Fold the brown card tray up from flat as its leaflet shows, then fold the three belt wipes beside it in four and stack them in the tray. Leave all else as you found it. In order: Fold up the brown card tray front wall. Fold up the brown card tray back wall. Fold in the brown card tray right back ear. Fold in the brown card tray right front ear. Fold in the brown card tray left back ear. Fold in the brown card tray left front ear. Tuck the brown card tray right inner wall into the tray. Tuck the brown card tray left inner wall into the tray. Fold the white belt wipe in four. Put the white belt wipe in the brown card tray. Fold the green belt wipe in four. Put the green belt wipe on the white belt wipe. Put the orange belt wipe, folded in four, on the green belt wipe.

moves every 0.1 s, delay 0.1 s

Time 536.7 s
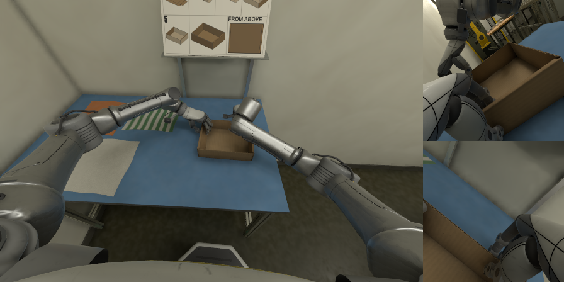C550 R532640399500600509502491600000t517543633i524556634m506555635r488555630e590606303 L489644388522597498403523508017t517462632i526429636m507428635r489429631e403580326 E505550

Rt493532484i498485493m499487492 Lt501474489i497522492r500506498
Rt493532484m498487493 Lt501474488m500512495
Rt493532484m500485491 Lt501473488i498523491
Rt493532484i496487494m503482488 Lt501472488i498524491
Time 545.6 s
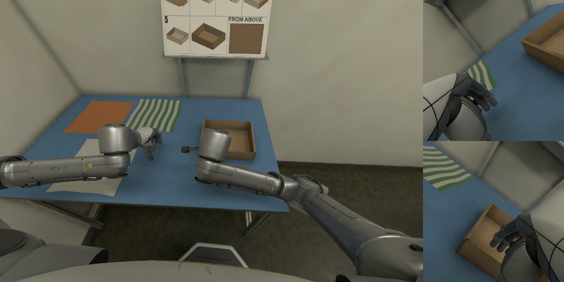C550 R501627344500600504508496600069t512508634i525594635m507594635r489594631e574619296 L441629350501600504491504400069t512491634i525406636m506406635r489406631e358572285 E505550

hold
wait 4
Le501505499
Le504522493
Le508539487
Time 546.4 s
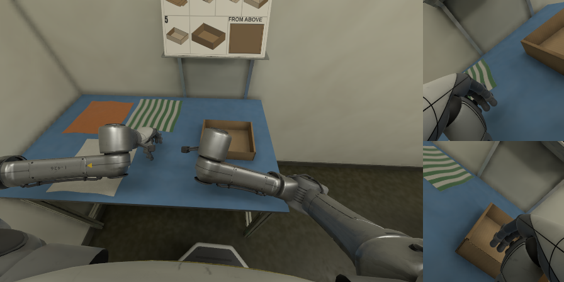C550 R501627344501600504508496600069t512508634i525594635m507594635r489594631e574619296 L441628350500600504491504400069t512491634i525406636m506406635r489406631e358576284 E505550

Le512547484
Le516549484
Le521550485
R502500499 L501499499500500501500e526552485
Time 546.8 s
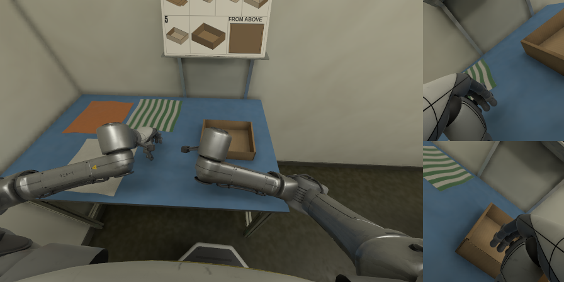C550 R501627344501600504508496600069t512508634i525594635m507594635r489594631e574619297 L441628350501600504491504400069t512491634i525406636m506406635r489406631e364596276 E505550

Le532551485
R501499499 Le537550486
Le542548488
Le546546489
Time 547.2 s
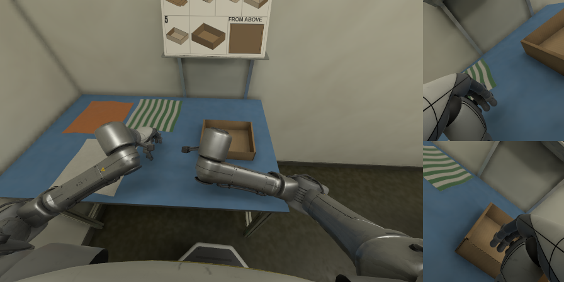C550 R501627344501600504508496600069t512508634i525594635m507594635r489594631e574619297 L441628350501600503491503400069t512491634i525406636m506406635r489406631e379617270 E505550

Le551541491
Le554537493
Le554531496
Le536519499
